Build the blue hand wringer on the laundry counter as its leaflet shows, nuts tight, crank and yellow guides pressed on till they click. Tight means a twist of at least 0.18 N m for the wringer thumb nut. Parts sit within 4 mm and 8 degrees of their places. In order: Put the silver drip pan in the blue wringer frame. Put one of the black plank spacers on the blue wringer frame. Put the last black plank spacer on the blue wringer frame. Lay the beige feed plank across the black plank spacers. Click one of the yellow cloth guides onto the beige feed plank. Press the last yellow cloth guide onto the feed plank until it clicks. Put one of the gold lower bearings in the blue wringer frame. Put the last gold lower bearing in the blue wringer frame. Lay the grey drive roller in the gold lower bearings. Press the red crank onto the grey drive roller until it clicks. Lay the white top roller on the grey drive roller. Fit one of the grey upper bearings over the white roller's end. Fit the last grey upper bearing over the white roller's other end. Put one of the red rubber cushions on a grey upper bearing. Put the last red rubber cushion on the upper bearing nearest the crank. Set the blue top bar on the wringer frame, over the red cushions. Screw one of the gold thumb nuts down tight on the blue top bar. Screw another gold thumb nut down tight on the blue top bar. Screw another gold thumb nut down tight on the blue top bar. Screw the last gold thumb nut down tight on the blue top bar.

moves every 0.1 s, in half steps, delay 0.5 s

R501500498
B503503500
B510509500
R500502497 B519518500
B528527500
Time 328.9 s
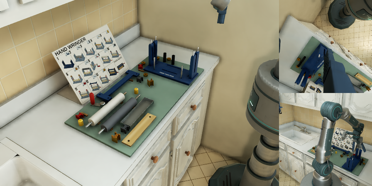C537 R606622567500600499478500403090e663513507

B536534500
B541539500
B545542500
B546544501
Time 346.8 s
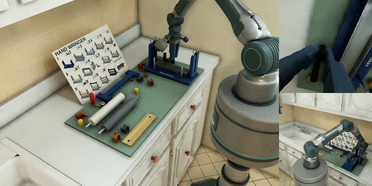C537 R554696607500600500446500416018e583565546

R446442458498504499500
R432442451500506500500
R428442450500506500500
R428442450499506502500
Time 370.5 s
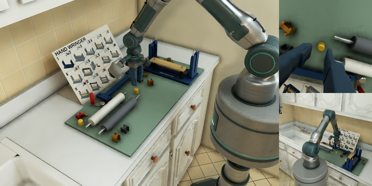C537 R497691531501600500445500416033e549552503

R502518501
R502536501
R502546501
R502542501
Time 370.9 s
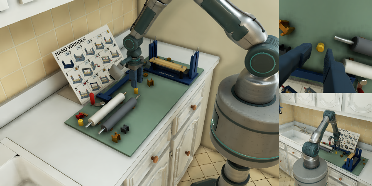C537 R497692531500600500446500416033e548553503

R502534501
R504522501
R504510501
hold
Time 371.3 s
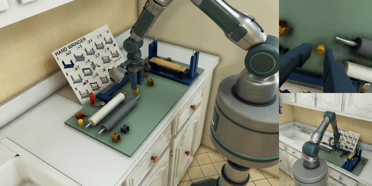C537 R496697531500600500446500416033e546556504

R501500498
R501500498500500500478
hold
hold
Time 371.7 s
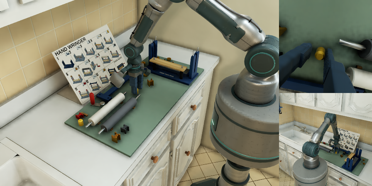C537 R497703531500600500446500416033e544561506

hold
hold
hold
hold
hold
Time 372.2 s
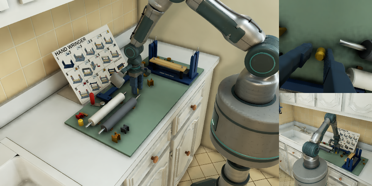C537 R497703531500600500446500416021e544561506

R502476501
R506454509
R519448531500502500500
R532458558500504500500
R539462575500504500500
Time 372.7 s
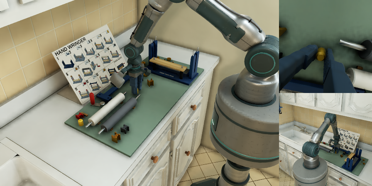C537 R497703531500600500446500416020e544561506

R543462583500504500500
R544462586501504498500
R544462586501506498500
R544460586501506498500
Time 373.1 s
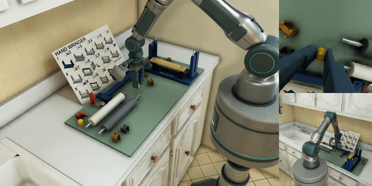C537 R500694538500600500444500417020e550554508

R546460586
R545462585501504498500
R543464583500506500500
R539468573
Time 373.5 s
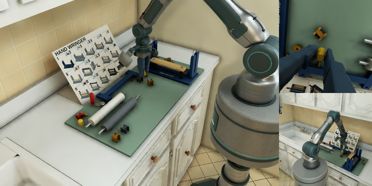C537 R509686557500600499442499419020e558551516

R532476561501504498500
R521496540
R514514522
R507514508502500501500
